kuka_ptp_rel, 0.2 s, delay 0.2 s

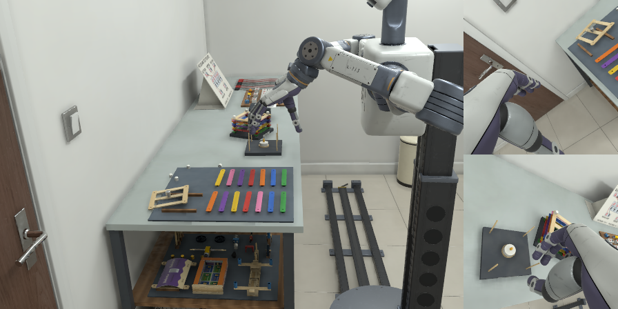R joints 68 88 -68 138 53 -82 78, 425 -367 232, 0 0 -100, 89 -45 0, 24, tips 15 28 124, 24 67 125, 6 66 125, -10 40 66, -21 39 59. L joints 67 106 -40 133 94 -73 33, 374 389 367, 0 0 -100, -100 0 0, 96, tips 15 12 123, 21 -106 124, 4 -106 125, -13 -107 122, -28 -104 102. Torso joints 747. Base. Camera 237 1556 761, 20 -91 -37, -98 -20 -6

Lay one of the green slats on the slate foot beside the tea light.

R: PTP_REL {A1 -1.80, A2 -3.17, A3 -1.09, A4 1.83, A5 -3.19, A6 -0.31, A7 1.72}
L: PTP_REL {A1 -0.04, A2 -0.18, A3 0.15, A4 0.03, A5 -0.09, A6 -0.18, A7 0.16}
